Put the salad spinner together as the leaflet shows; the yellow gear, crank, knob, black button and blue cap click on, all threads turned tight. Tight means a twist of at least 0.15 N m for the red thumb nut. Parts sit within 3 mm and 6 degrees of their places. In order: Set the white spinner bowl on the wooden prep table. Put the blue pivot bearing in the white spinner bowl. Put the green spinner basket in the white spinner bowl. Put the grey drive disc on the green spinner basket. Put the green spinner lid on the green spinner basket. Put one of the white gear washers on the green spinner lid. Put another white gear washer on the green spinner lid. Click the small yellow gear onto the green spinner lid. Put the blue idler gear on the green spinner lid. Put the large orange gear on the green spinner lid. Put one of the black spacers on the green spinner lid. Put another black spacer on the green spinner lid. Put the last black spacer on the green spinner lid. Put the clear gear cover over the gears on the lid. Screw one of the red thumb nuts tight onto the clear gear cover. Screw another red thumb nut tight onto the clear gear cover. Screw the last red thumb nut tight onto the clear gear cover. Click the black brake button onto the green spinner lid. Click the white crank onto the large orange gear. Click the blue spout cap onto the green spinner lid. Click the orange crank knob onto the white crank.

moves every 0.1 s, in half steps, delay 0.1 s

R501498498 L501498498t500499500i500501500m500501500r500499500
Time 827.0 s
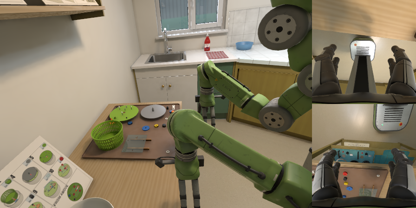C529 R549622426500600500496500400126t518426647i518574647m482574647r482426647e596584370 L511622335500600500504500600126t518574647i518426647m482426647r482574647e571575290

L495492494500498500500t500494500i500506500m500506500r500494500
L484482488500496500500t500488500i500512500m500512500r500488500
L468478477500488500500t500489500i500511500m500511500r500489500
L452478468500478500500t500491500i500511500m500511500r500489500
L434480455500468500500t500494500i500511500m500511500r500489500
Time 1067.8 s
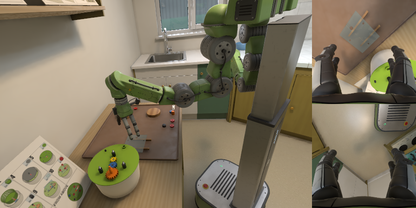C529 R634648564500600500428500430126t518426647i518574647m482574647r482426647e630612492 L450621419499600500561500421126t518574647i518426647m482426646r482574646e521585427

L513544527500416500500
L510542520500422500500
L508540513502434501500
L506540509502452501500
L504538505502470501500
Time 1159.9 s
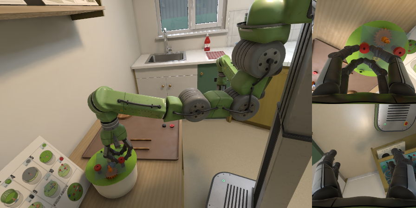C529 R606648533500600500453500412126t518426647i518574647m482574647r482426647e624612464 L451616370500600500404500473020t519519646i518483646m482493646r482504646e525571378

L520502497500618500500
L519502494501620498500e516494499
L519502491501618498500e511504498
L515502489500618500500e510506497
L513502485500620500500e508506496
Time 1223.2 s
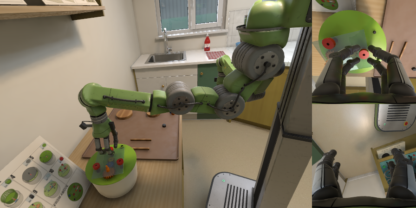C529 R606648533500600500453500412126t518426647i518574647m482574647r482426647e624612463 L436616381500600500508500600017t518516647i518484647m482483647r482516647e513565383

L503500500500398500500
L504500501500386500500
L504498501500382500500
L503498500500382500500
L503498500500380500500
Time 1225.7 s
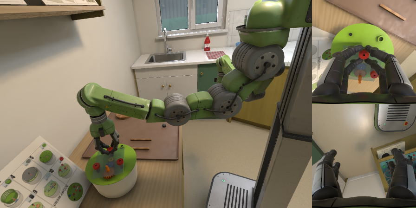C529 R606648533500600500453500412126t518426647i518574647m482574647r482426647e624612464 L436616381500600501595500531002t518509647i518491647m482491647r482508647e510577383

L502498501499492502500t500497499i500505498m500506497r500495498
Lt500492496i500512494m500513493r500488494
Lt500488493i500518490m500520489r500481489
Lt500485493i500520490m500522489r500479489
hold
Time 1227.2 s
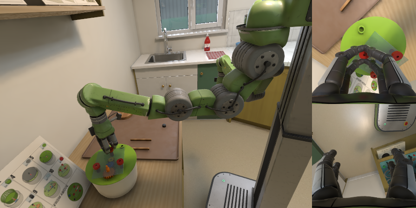C529 R606648533500600500453500412126t518426647i518574647m482574647r482426647e624612464 L436616381501600500558500419000t519503646i518497646m482498646r482504646e511571383

L504496501500620500500i500517491m500517491
L504496501500620500500r500482490
L502498501500620500500t499490495i500516492m500516492
L502498501500620500500t499491495i500516492m500515492r500483491
L503496500500620500500i500515492e502494501
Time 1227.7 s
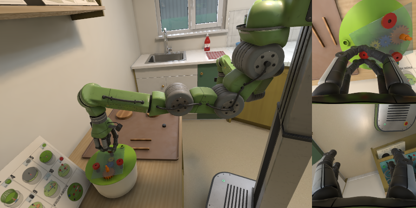C529 R606648533500600500453500412126t518426647i518574647m482574647r482426647e624612464 L436616381501600500456500410000t519502645i518496646m482498646r482504646e512566383

L503498500500618500500t499492496i500515492m500514492r500484492e500506500
L503498500500620500500t499490495i500517491m500516491r500482491
L502496501500620500500m500517491r500481490e502498501
L502496501500620500500i500516492m500515492r500483491e500504500
L503498500500620500500t499492496i500514492m500513493r500485492
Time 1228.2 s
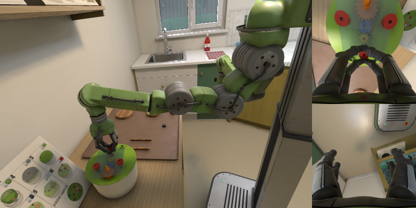C529 R606648533500600500453500412126t518426647i518574647m482574647r482426647e624612464 L436616381501600499400501495000t519502645i518496646m482498646r482504647e513565383

L503496500502620501500t499493497i500514493r500486493e503500500
L503496500502620501500t499489494i500520489m500519490r500480489e503504500
L503498500499620502500
L503498502500620500500e500498500
Re501494498 L503496502500618500500t499494497i500512494m500511494r500487493e500504500
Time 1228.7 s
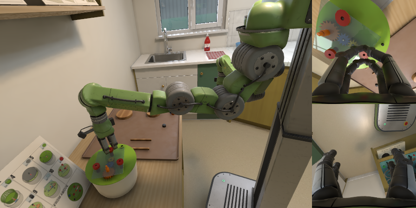C529 R606648533500600500453500412126t518426647i518574647m482574647r482426647e624612464 L436616381500600499448500586000t519502645i518496646m482498646r482504647e513565383

L503498500500606500500t499498499i500508496m500506496r500492496
L503498500500588500500t499506501i500498499m500496499r500502499
L503498500500554500500t499512501i500490500m500488500r500510500e498498499
Lt499513501i500488501m500486501r500512501
Lt500511501i500489501m500487502r500512501
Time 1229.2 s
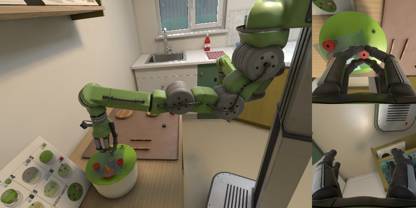C529 R606648533500600500453500412126t518426647i518574647m482574647r482426647e624611463 L436616381500600500520500598003t518510646i518491646m482492645r482509646e513565383

L503498500500500500500t500504500i500495500m500494501r500506500
Li500499500m500499500r500501500
L503498500500496500500t500499500m500501500
L502498501500470500500t500499500
L502498501500440500500
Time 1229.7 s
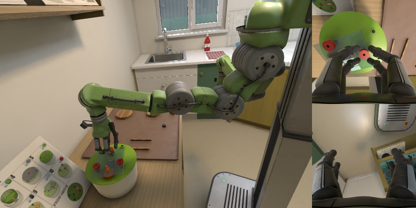C529 R606648533500600500453500412126t518426647i518574647m482574647r482426647e624612463 L437616381500600500517500599016t518516646i518484646m482484647r482516647e513565383

L503498500500410500500
L504498501500392500500
L503498500499382502500
L502498501499380502500
L503498500500380500500
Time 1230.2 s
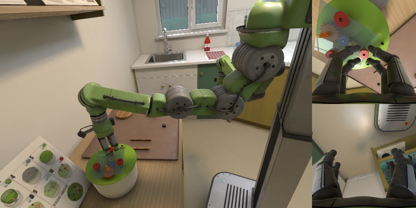C529 R606648533500600500453500412126t518426647i518574647m482574647r482426647e624612463 L436616381500600499434500576015t518516646i518484646m482484647r482516647e512569383

L503498500500382500500
L503498500500380500500
L502498501500380500500
L502498501500382500500
L503498500500382500500e496508499
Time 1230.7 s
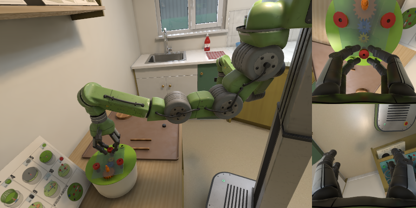C529 R606648533500600500453500412126t518426647i518574647m482574647r482426647e624612463 L436616381500600500402500478015t518516646i518484646m482484647r482516647e511574383

L503498500500380500500e498500499
L503498500500380500500e500498500
L503498500500380500500
L503498500500380500500e496502499
L503498500500380500500e498496499
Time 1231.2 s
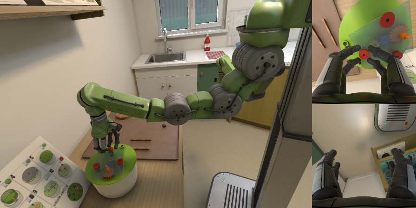C529 R606648533500600500453500412126t518426647i518574647m482574647r482426647e624612463 L436616381501600500473500404015t518516646i518484646m482484647r482516647e510576383

L503500502500380500500e498498499
L503498500500380500500e498500499
L503496500500382500500e498500499
L503496500500380500500e498500499
L503498500500380500500t500498500i500502500m500502500r500498500e500502500
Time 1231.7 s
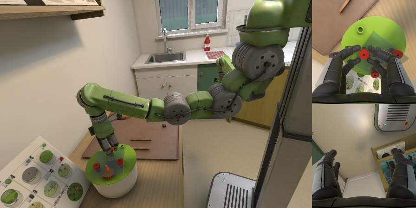C529 R606648533500600500453500412126t518426647i518574647m482574647r482426647e624611463 L437616381501600500572500430015t518516646i518484646m482484647r482516647e510576383

L503498500500380500500t500495500i500505500m500505500r500495500e500502500
L503498500500382500500m500505500r500495500e500502500
L503498502500394500500t500495500i500505500m500505500r500495500e500502500
L503498502499414502500t500495500i500505500m500505500r500495500
L503500500499448502500t500495500i500505500m500505500r500495500
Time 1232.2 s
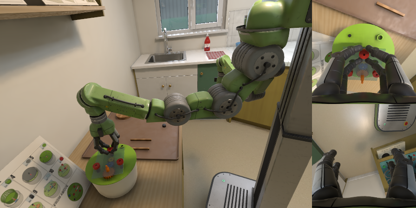C529 R606648533500600500453500412126t518426647i518574647m482574647r482426647e624611463 L436616381500600501597500524004t518510646i518490647m482490647r482510647e510576383

L503498500500480500500t501500500i500505500m500501500r500500499
L503498500t500498499i500504498m500505498r500496498
L503498500500500500500t500493496i500510494m500512494r500489494
L503498500500504500500t500490495i500513493m500515493r500485493
L503498500500528500500i500512494
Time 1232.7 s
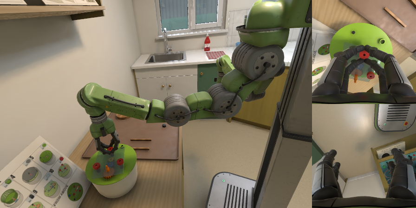C529 R606648533500600500453500412126t518426647i518574647m482574647r482426647e624611463 L436616381500600500592500539000t519506646i518494645m482495645r482507646e510577383

L503496500502560501500r500486494
L504496501502590501500i500512494m500512494
Re499502502 L503496500500610500500t500491496i500514493m500513493r500485493e506476502
L502496501499618502500t499490495i500515492m500515492r500483491
L502496501500620500500t499489494i500517491m500516491r500481490
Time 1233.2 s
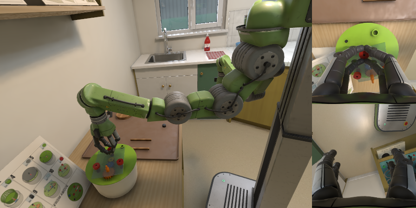C529 R606647533500600500453500412126t518426647i518574647m482574647r482426647e624612463 L436616381500600501596500470000t519505645i518494645m482495645r482507646e511575383

L503498502500620500500
L502496501500620500500t500489495r500482491
L503496500500620500500
L503496500500620500500
L503496500500620500500
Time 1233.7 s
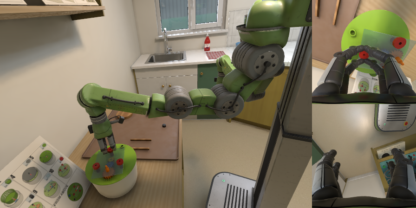C529 R606648533500600500453500412126t518426647i518574647m482574647r482426647e624612464 L436616381501600500519500402000t519505645i518494645m482495645r482506646e512569383

L502496501500620500500
L502496501502620501500
L504496501502620501500e502496501
L504496501499620502500
L502498501499620502500e500500503
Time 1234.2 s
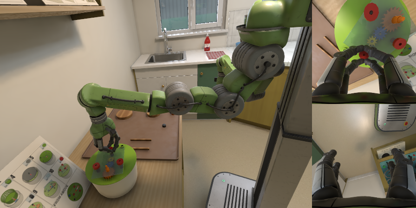C529 R606648533500600500453500412126t518426647i518574647m482574647r482426647e624612464 L437616381501600500423501436000t519505645i518494645m482495645r482506646e512565383

L502496501500620500500e499502502
L503496500500618500500
L503498500500620500500e500500500
L503498500500620500500e500504500
L503498500500620500500e500506500
